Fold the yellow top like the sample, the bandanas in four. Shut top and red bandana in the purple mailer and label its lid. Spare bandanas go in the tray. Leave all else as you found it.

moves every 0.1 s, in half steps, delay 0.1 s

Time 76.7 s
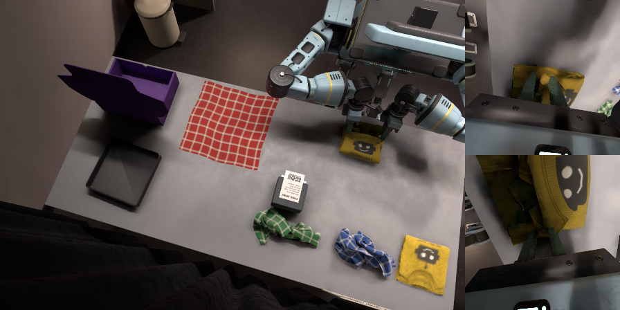C573 R611830377500593462474464411025e535773403 L646830369490593465475463411026e715778346

R505502511517500495500e501494502 L502502512517500495500
R507502515520500496500e502494499 L503502516519500494500
R508502519520500496500 L503502518522500495500
R509502522519500494500 L504504520520502496500
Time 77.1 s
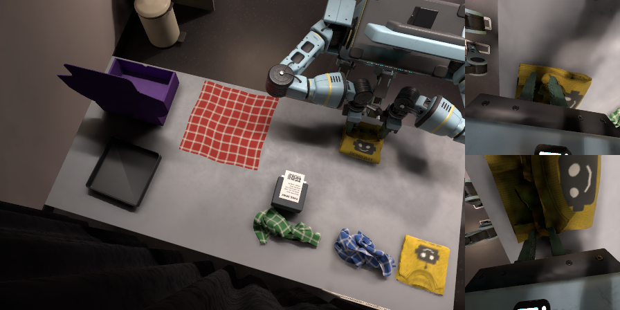C573 R612831379503596473473475407025e534772404 L646831371493597476474475407026e716778346

R508502525517500495500 L506502521517500495500
R508502527515500495500 L508502525515500495500
R509502531515500495500 L509502529515500495500
R510502533515500495500 L509502529515500495500
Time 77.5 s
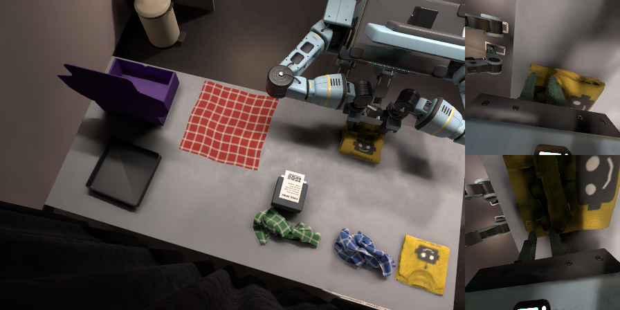C573 R614831384507599486472488405025e534774403 L648831376496599489473488405026e717780346

R508502533513500496500 L508502527513500496500
R506500527510500497500 L507502523510500497500
R504500520506500498500 L505502517506500498500
R503500510504500499500 L503500510504500499500
